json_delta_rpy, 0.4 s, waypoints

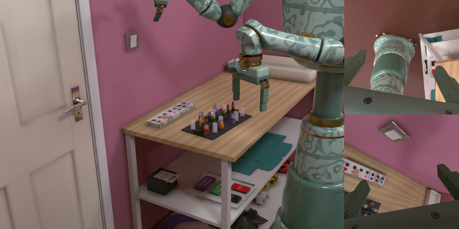R 342 -623 565, -15 -74 -66, -31 -60 74, 110. L 385 -4 335, 0 0 -100, 0 -100 0, 110. Base. Camera 1239 897 801, -49 -78 -38, -84 55 -4

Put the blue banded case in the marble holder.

{"right": {"position": {"x": -140.9, "y": -51.3, "z": 50.0}, "rotation": {"roll": 5.3, "pitch": 2.7, "yaw": -24.4}}, "left": {"position": {"x": 0.4, "y": 0.4, "z": -0.9}}, "base": {"forward": 0.1, "left": -0.1, "turn_left": 0.1}}
